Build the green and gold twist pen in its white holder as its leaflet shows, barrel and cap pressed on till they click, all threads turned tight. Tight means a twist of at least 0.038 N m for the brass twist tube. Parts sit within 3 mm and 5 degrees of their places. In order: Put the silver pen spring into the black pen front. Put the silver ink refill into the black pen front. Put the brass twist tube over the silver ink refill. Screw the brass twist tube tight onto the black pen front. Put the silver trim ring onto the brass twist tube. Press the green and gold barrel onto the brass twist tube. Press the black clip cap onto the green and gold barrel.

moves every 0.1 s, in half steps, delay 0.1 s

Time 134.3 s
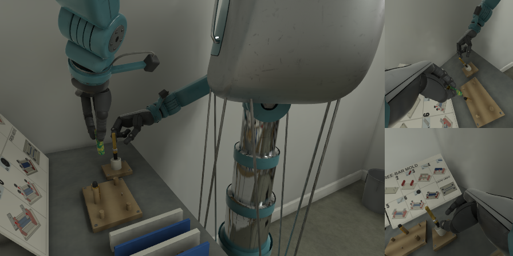C519 R448567411487545412401500514009t515530624i515564625m507543574e537513472 L452541364500600500559500419003t515463624i524446625m506445625e482452287

L483498611e436526581
L483500611i498507497
L482500608t501483494i498508497m499509496
L486504602500500500500t501482493i497509497m499510495
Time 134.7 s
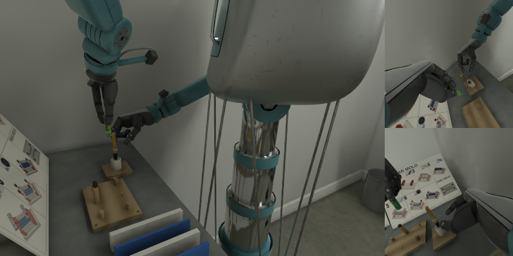C519 R448567411487545412401500514009t515530624i515564625m507543574e537514473 L449541384500600500559500419003t515463624i524446625m507444625e472456300

L489510580t501480492m499511494
L492512550i497510496
L497512521
Lm499511495
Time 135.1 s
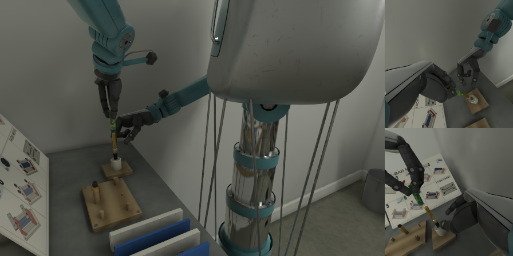C519 R447567411487545412401500514009t515530624i515564625m507543574e537514473 L446544399501600500559499419003t515462624i523446625m507444625e466461315

Lt500487495i499506497m499508496
hold
hold
L500500500
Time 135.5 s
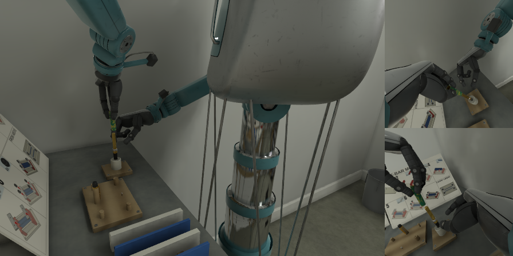C519 R447567411487545412401500514009t515530624i515564625m507543574e537514473 L446544399500600500559500419003t515463624i524446625m506444625e466462315

hold
hold
L502504499505500506500t501486495i498507498
L503508496508500512500t501485495m500509496
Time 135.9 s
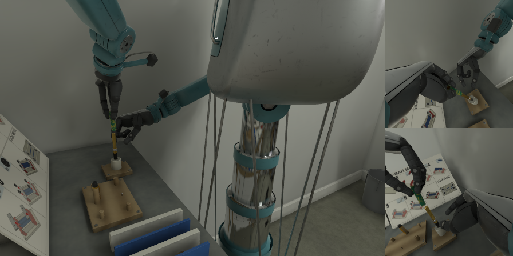C519 R447567411487545412401500514009t515530624i515564625m507543574e537514473 L446544399499600501559502419003t514462624i524445625m506444625e467463314

L503512496507500510500
L500514500i498508497
L500520500t501484495
L500524500t501484494m499510495e502510508
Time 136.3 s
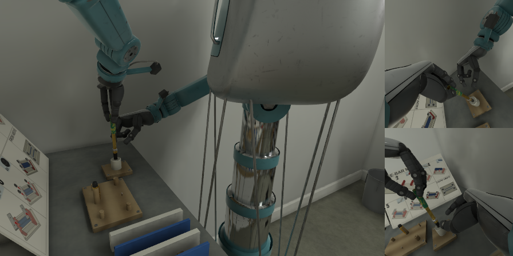C519 R448567411487545412401500514009t515530624i515564625m507543574e537514473 L446546399494600504558507419003t514462624i524446625m506444626e469467312

L500522500t502483494
L500518500
L500512500i498509497m500511495
hold
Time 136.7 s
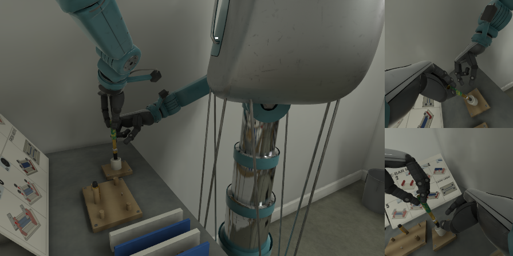C519 R447567411487545412401500514009t515530624i515564625m507543574e537513473 L446550399494600504558507419002t514462624i524446625m506444625e470469313

Lt502481493i497510496m499511494
L502502499
Li497509496
Lt503482493
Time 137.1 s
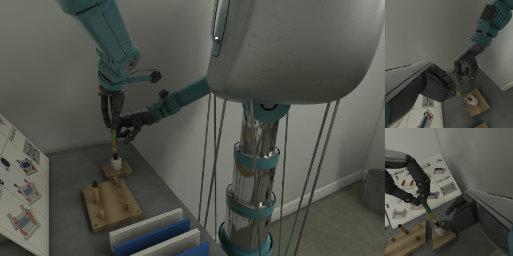C519 R448567411487545412401500514009t515530624i515564625m507543574e537513473 L447551399494600504558507419001t514461624i524446625m505445625e470469313

L499506498
L499510498
L500516500
L500522500
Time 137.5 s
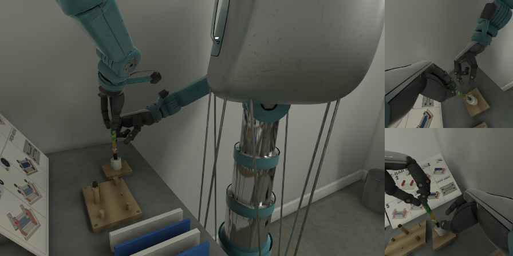C519 R448567411487545412401500514009t515530624i515564625m507543574e537513473 L446552399494600504558507419001t514461624i524446625m505445625e470470314

L500524500
L501526497
L501530497
L501534497i497510495m501509496
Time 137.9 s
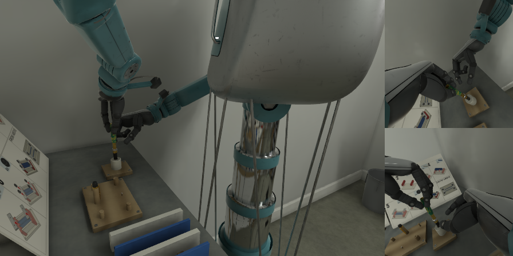C519 R448567411487545412401500514009t515530624i515564625m507543574e537513473 L446555399494600505558507419000t514461624i525446625m505446624e471472314

L501532497
L504526498
L504520498
hold
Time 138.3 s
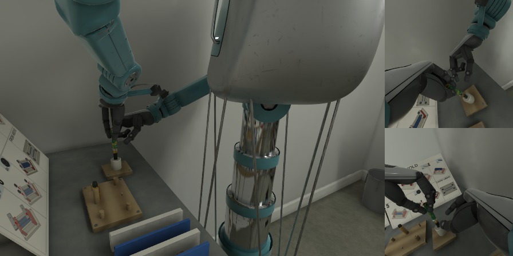C519 R448567411487545412401500514009t515530624i515564625m507543574e537513473 L446559399494600504558507419001t515461624i525445625m506445624e472475315

L502510499t502481492i497510496
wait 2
L502512499
L502514499
L502516499
L502518499
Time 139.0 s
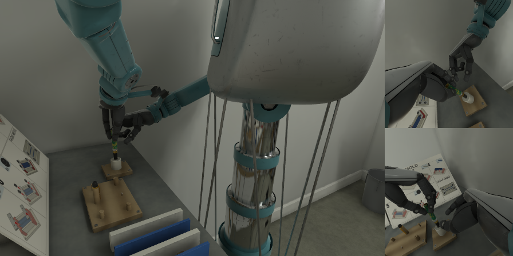C519 R448567411487545412401500514009t515530624i515564625m507543574e537513473 L446559399493600505558508419001t515461624i525445625m506446624e472475315

hold
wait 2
L502510499t502484493i497508497m499507497
L502504499t501495497i498501499m500499499
L502502499t500507500i499492500m500491501
